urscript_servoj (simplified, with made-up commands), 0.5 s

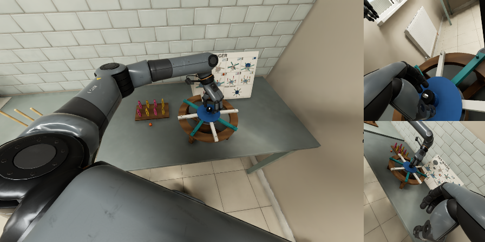R joints 57 129 -56 116 149 -61 -56, 422 -419 1152, 1 0 -100, 62 79 0, 38, tips 17 20 124, 26 74 124, 6 74 124, -13 40 67. L joints 70 41 -66 79 114 -73 -70, 576 37 959, 0 0 -100, 42 91 1, 38, tips 17 -19 124, 26 -74 125, 6 -72 124, -13 -40 64. Torso joints 700. Base. Camera 119 26 1445, 55 20 -81, 35 -94 0
right: servoj([0.9872, 2.2576, -0.9823, 2.0235, 2.5983, -1.0562, -0.9695])
right: rq_move(154)
right: set_thumb([0.017, 0.020, 0.124])
right: set_index([0.026, 0.074, 0.124])
right: set_middle([0.006, 0.074, 0.124])
right: set_ring([-0.013, 0.040, 0.067])
left: servoj([1.2265, 0.7164, -1.1516, 1.3739, 1.9942, -1.2824, -1.2303])
left: rq_move(154)
left: set_thumb([0.017, -0.019, 0.124])
left: set_index([0.026, -0.074, 0.125])
left: set_middle([0.006, -0.072, 0.124])
left: set_ring([-0.013, -0.040, 0.064])
set_torso([0.700])
set_base([0.000, 0.000, 0.0000])

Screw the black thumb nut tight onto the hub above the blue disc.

right: servoj([0.9868, 2.2581, -0.9816, 2.0252, 2.5965, -1.0551, -0.9681])
right: set_thumb([0.017, 0.019, 0.124])
right: set_middle([0.006, 0.075, 0.124])
left: servoj([1.2009, 0.9901, -1.3501, 1.8687, 1.3948, -0.7178, 0.0461])
left: rq_move(158)
left: set_thumb([0.017, -0.020, 0.123])
left: set_index([0.026, -0.073, 0.125])
left: set_middle([0.006, -0.073, 0.125])
left: set_ring([-0.013, -0.040, 0.067])
set_base([0.000, 0.000, 0.0008])
